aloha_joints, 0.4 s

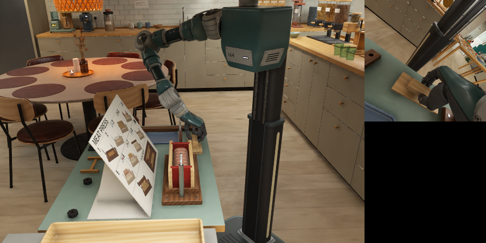R joints 65 59 -122 122 89 -50 -93, 183 -151 28, 0 -1 -100, -83 55 0, 19, tips 15 28 124, 24 61 125, 6 62 125, -10 40 59, -21 40 54. Torso joints 810. Base. Camera 913 835 622, -52 -77 -38, -82 57 -2
[1.128, 1.031, -2.123, 2.137, 1.551, -0.865, -1.617, 0.20, 0.015, 0.028, 0.124, 0.024, 0.061, 0.125, 0.006, 0.062, 0.125, -0.010, 0.040, 0.059, -0.021, 0.040, 0.054, 0.810, 0.000, 0.000, 0.000]

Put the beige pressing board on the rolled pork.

[1.170, 1.072, -2.107, 2.205, 1.560, -0.910, -1.590, 0.05, 0.016, 0.042, 0.120, 0.023, 0.055, 0.123, 0.006, 0.056, 0.122, -0.010, 0.041, 0.057, -0.021, 0.040, 0.052, 0.810, 0.000, 0.000, 0.000]
